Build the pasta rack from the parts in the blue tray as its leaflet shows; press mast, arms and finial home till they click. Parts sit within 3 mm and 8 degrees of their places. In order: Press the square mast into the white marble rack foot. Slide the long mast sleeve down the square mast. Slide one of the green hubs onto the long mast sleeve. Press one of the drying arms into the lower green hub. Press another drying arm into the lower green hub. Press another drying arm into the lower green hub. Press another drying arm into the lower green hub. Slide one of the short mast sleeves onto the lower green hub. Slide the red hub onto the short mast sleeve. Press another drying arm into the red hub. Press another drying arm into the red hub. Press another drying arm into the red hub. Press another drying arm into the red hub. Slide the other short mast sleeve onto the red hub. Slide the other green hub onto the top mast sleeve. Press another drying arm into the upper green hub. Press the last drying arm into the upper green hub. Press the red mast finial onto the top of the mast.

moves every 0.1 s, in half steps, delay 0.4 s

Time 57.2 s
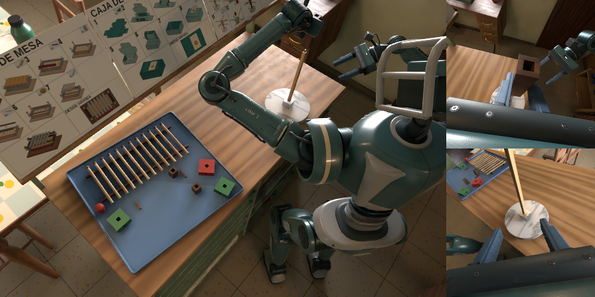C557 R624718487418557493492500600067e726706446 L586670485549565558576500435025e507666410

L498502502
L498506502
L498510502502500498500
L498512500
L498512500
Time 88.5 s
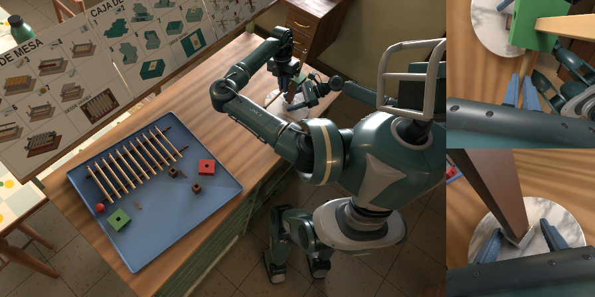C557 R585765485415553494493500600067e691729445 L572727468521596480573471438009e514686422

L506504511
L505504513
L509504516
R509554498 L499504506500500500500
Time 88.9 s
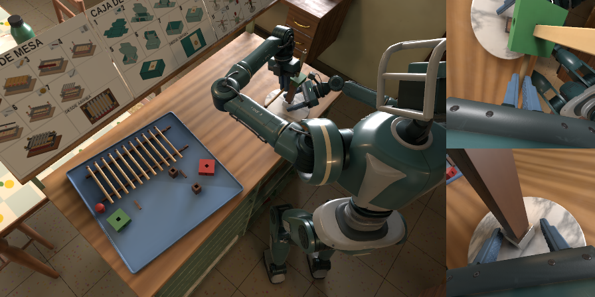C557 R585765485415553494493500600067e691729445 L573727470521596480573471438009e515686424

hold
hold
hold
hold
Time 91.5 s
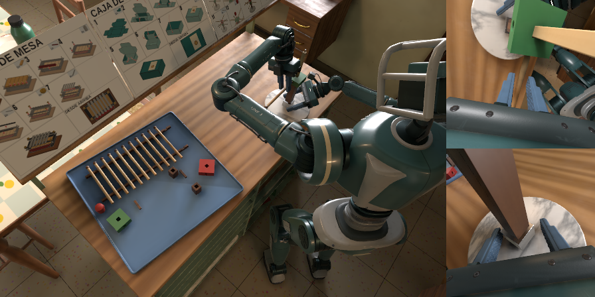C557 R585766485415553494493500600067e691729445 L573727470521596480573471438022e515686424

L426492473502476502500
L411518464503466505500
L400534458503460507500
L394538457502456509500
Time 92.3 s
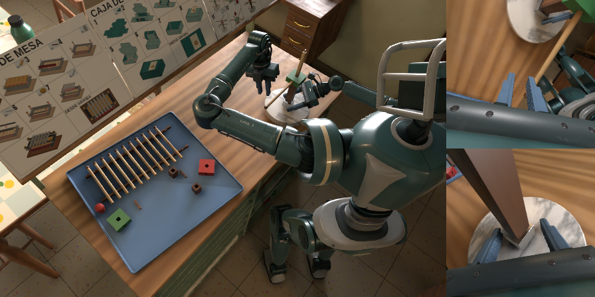C557 R584766485415553494493500600067e691729445 L550725459522597489588475460022e502684405

L389542451500454510500
L389542451498456510500
L389542451498456510500
L389540451498454510500
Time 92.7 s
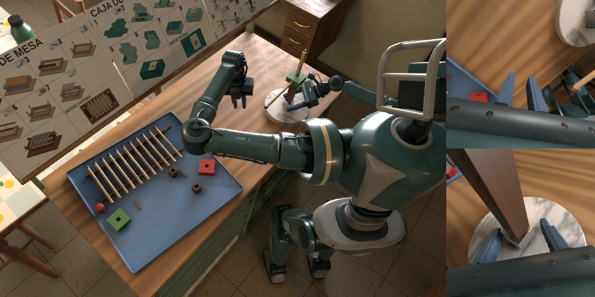C557 R585765485415553494493500600067e691729445 L527733448517598498598483491022e495684382

L390540449498454510500
L390542449496454509500e505492456
L391542452494456509500e506496469
L396542457494458509500e504498482
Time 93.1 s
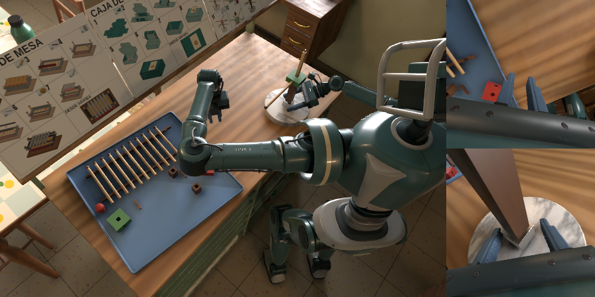C557 R585765485415553494493500600067e691729445 L504741437511599502597489523022e495681364

L410548470495468507500
L431552488497478505500
L454548505497488504500
L473538513
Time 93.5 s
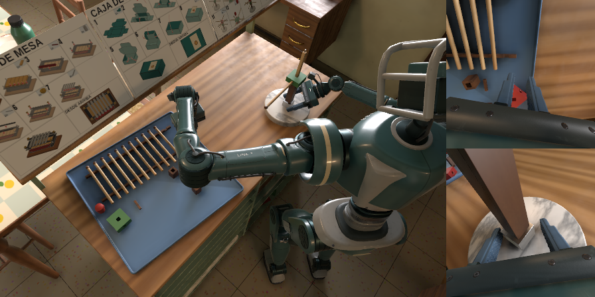C557 R585765485415553494493500600067e691729445 L482748426504600502585496553022e496679355

L489522512500500500500
hold
L499504504
hold
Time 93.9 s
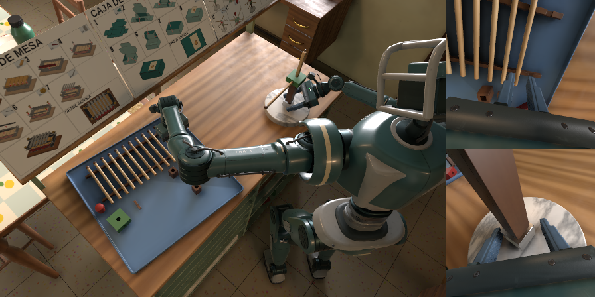C557 R584765485415553494493500600067e691729445 L470757422500600500576500565022e495680357

L497504505
L489512512
L484524519
L480536520498498500500
L482542519
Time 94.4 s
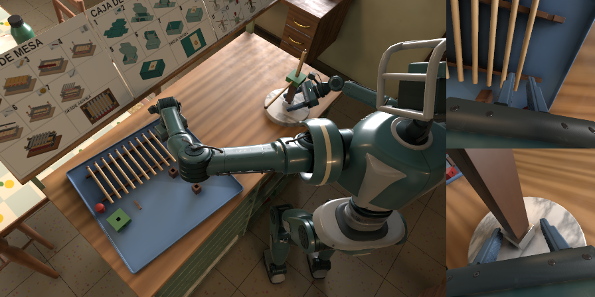C557 R585765485415553494493500600067e691729445 L468759423500600500576500565022e495680359

L487542514
L495536507
L497522504
hold
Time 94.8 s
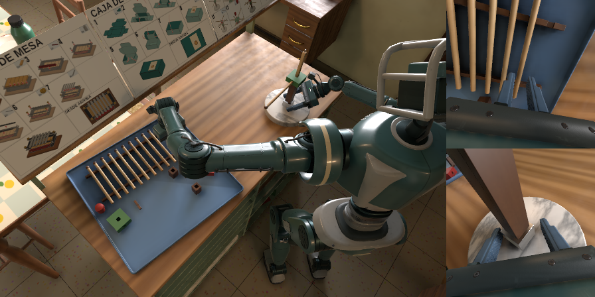C557 R585765485415553494493500600067e691729445 L466763426501600500576500565022e495682364

L499504504
L499504504500500500478
hold
hold
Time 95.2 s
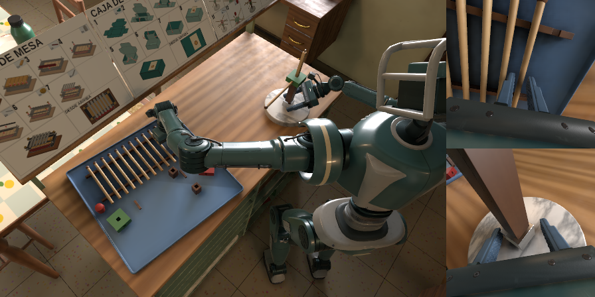C557 R585765485415553494493500600067e691729445 L464770427501600499576500565022e494684368

hold
hold
hold
hold
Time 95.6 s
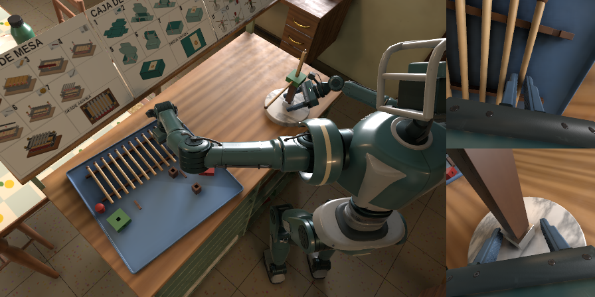C557 R585765485415553494493500600067e691729445 L464770427500600500576500565013e494684368

hold
L500502502
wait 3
L505488497
L512470492
L523442488
L537426489
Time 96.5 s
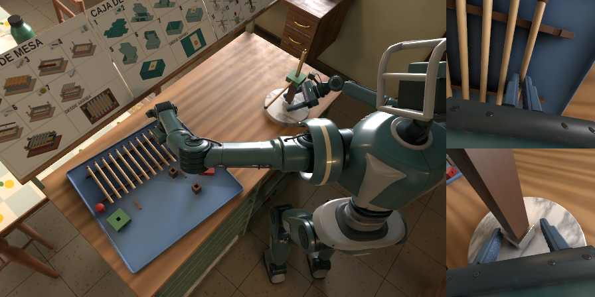C557 R585766485415553494493500600067e691729445 L464770427500600500576500565009e494684367

L553426509500498500500
L568440536
L580456567498496500500
L589470585
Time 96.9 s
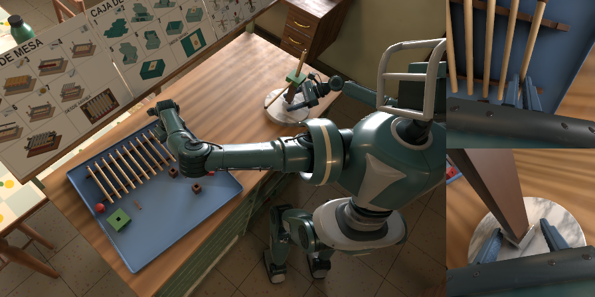C557 R585765485415553494493500600067e691729445 L467763425500600500576500565009e495682362

L591476594498496500500
L593476596500496498500
L593478596500494498500e500516590
L593478594
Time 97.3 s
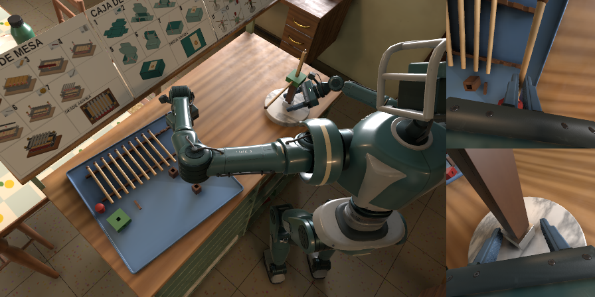C557 R585766485415553494493500600067e691729445 L481749431500600500575500566009e495680360

L591476596498496500500
L591478594498496500500
L591478596500496500500
L589478593500496500500
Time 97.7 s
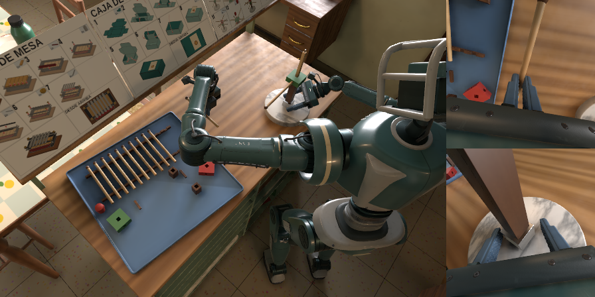C557 R585766485415553494493500600067e691729445 L497745447500600500573500569009e495684376

L591478594500494500500
L591476596e558490599
L591476596500496500500
L591476594500496500500
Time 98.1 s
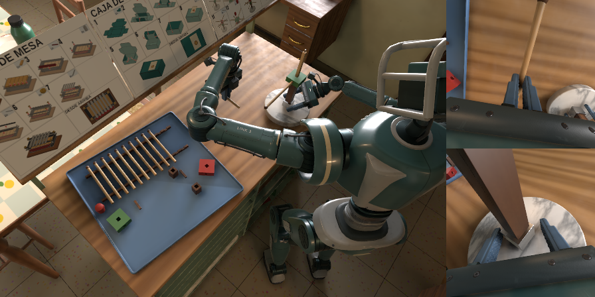C557 R584766485415553494493500600067e691729445 L519739469500600500570500571009e499687398

L590480591502496500500
L585480584502496500500
L577486556
L568492526500498500500
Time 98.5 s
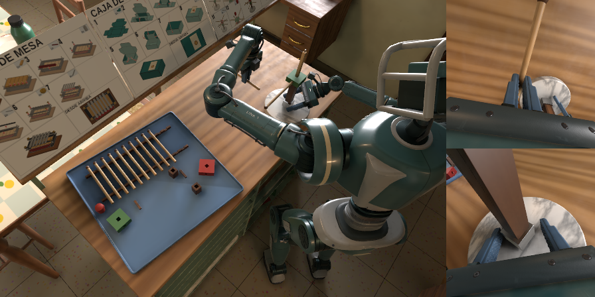C557 R584766485415553494493500600067e691729445 L538733488500600499568500573009e512685420

L551498500
L535502487
L516504489
L505504497
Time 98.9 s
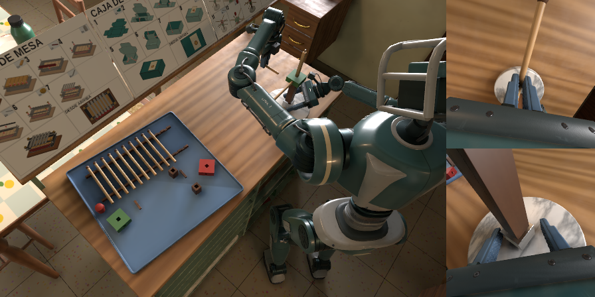C557 R585766485415553494493500600067e691729445 L555729503500600499566500575009e529683435

hold
hold
hold
hold
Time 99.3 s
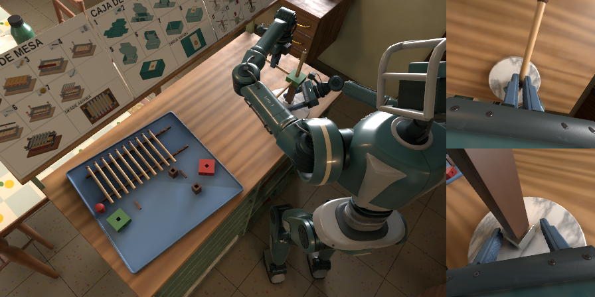C557 R585766485415553494493500600067e691729445 L565727502500600500565500576009e531683437

L497506505
L496506507
hold
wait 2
L500502502500498500500
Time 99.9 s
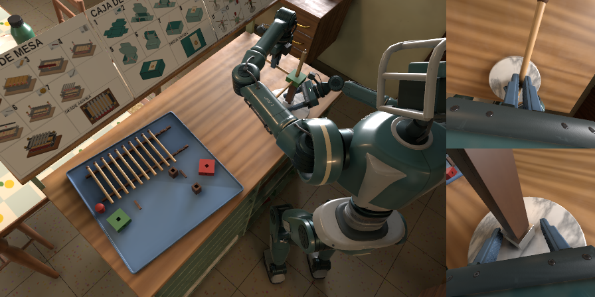C557 R585766485415553494493500600067e691729445 L565728501500600500565500576009e531683437

L502502500
L504502499
L507504497500500500500
L507504495
L507504497
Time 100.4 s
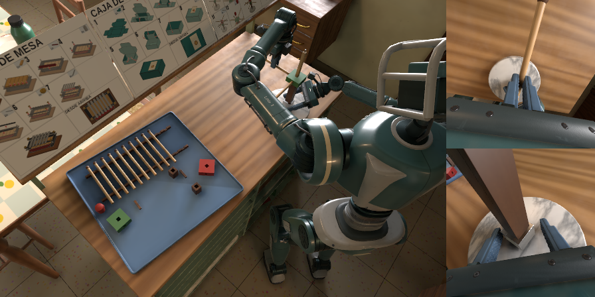C557 R585766485415553494493500600067e691729445 L565727501500600500565500576009e531683437

L507504497
L507504497
L507504497
L507504497
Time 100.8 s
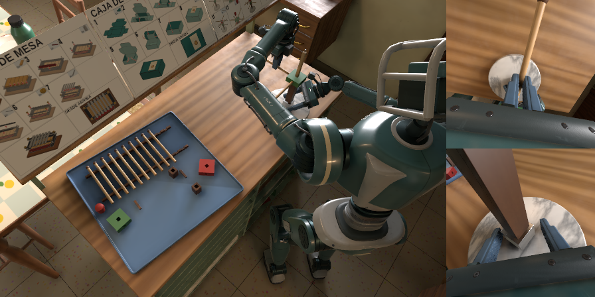C557 R585766485415553494493500600067e691729445 L566727500500600501565500576009e530683436

L507504495
L507504495
L509504496
L514506493
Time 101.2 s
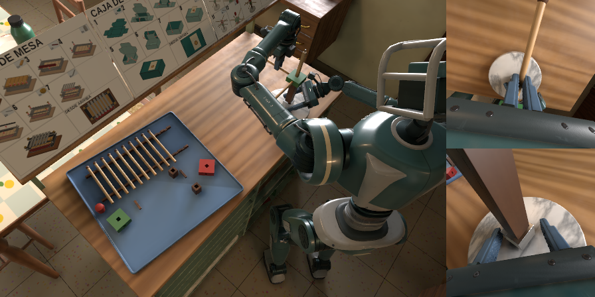C557 R585766485415553494493500600067e691729445 L568727499500600501565500576009e530683436

L499504504498500500500
hold
hold
hold
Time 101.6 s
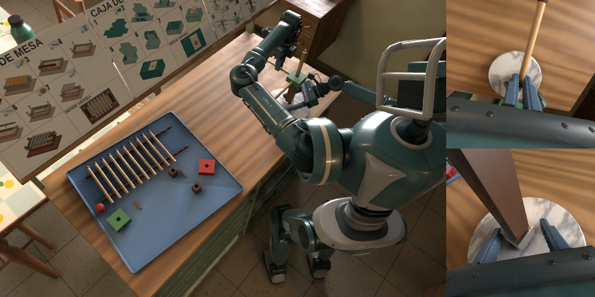C557 R584766485415553494493500600067e691729445 L569727498499600501564499577009e529683436

hold
hold
L504504499498502500500
L509504494
L509506494
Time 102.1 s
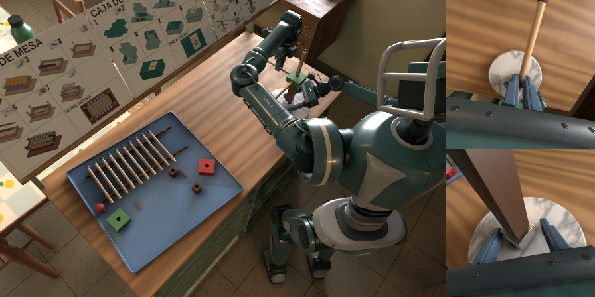C557 R585766485415553494493500600067e691729445 L569727498499600501564500577009e530683436

hold
L502504500
L496504507
L495504507
hold
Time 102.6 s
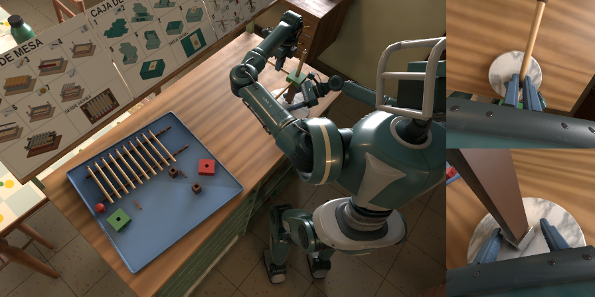C557 R584765485415553494493500600067e691729445 L569727498499600502564500577009e529683436

hold
hold
L495504505500500500513
L497504505
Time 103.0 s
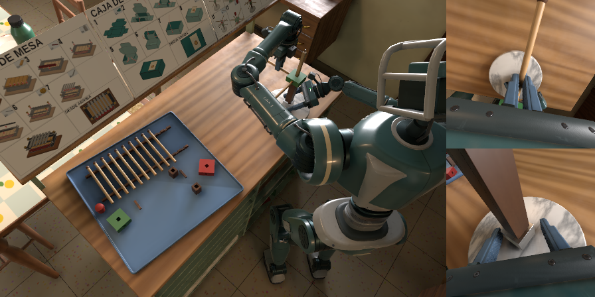C557 R585766485415553494493500600067e691729445 L569727498499600500565500576009e530683436

hold
hold
hold
hold
L492488509
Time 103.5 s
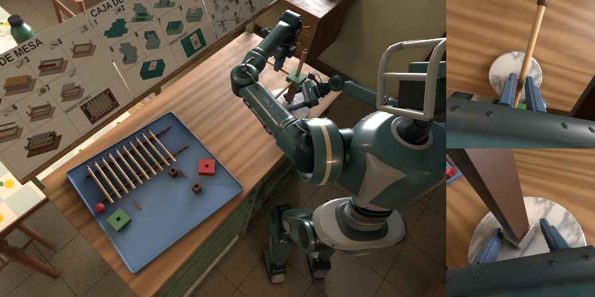C557 R585766485415553494493500600067e691729445 L568727498499600501564500576017e530683436

L485472511
L470462506
L454470493498502500500
L433492468
L420516443498504500500
